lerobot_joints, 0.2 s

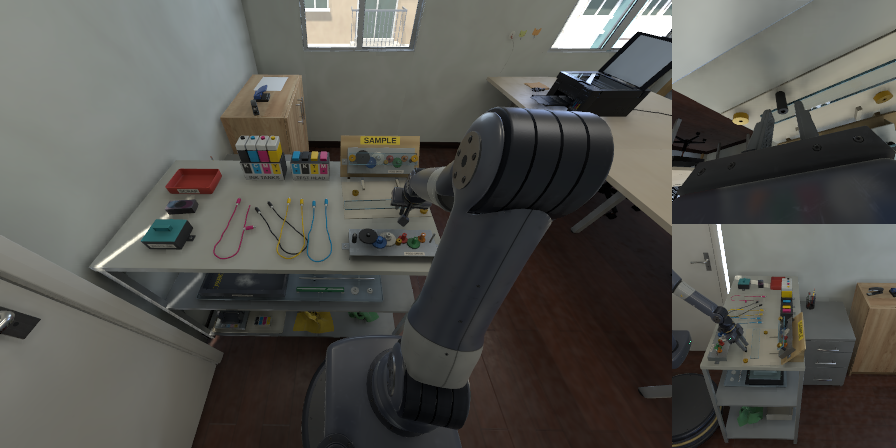R joints 9 28 99 1 23 -1, 558 -79 43, 49 -7 -87, 16 99 1, 32. Torso joints 422. Base. Head 0 50. Camera 18 153 594, 64 0 -77, 0 -100 0
{"j1.pos": 9.3, "j2.pos": 27.7, "j3.pos": 99.3, "j4.pos": 1.1, "j5.pos": 23.1, "j6.pos": -1.1, "grip.pos": 29, "t1.pos": 422.4, "forward.pos": 0.0, "left.pos": 0.0, "turn_left.pos": 0.0, "pan.pos": 0.0, "tilt.pos": 49.9}

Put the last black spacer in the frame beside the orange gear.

{"j1.pos": 9.2, "j2.pos": 28.6, "j3.pos": 99.7, "j4.pos": 1.0, "j5.pos": 21.9, "j6.pos": -1.0, "grip.pos": 29, "t1.pos": 422.4, "forward.pos": -0.1, "left.pos": 0.0, "turn_left.pos": 0.0, "pan.pos": 0.0, "tilt.pos": 49.9}
